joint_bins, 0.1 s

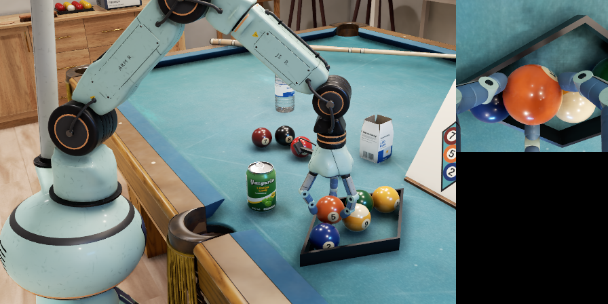R joints 37 32 93 6 48 -27, 413 -326 75, 1 -1 -100, 97 -25 1, 57, tips 0 -36 146, 32 19 147, -31 18 146. Torso joints 269. Base. Camera -173 -1098 664, 37 83 -42, 90 -43 -6

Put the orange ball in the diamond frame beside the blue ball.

128 130 129 128 125 128 77 128 128 128 128 128 128 128 128 128 128 128 128 128
